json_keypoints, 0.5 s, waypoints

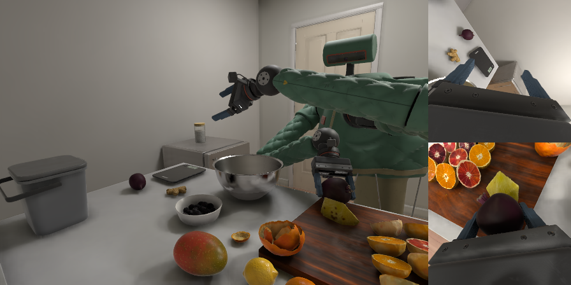R 356 511 968, 16 74 -66, 99 -13 10, 83. L 694 343 1243, 72 -60 -34, -27 -70 67, 105. Camera 712 1186 1283, 1 -98 -20, -100 0 -5
{"right": {"points": [337.4, 422.2, 1046.4, 305.6, 517.3, 962.9, 406.9, 504.5, 972.7]}, "left": {"points": [607.4, 415.9, 1283.7, 677.1, 300.1, 1284.3, 710.5, 386.7, 1201.2]}}

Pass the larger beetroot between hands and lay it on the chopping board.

{"right": {"points": [337.9, 421.5, 1034.2, 308.8, 516.2, 951.0, 404.5, 504.2, 960.3]}, "left": {"points": [606.8, 415.0, 1283.5, 677.2, 299.5, 1283.9, 710.2, 386.6, 1201.0]}}
